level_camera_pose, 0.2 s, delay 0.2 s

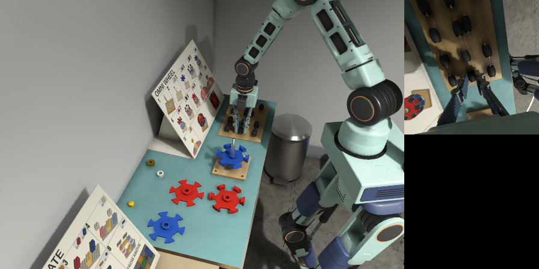R 156 962 1180, 0 100 0, 96 0 -27, 21. Base. Camera 996, 0 65 76, 100 0 0
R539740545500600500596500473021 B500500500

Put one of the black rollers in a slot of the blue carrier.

R539735543500600500596500471000
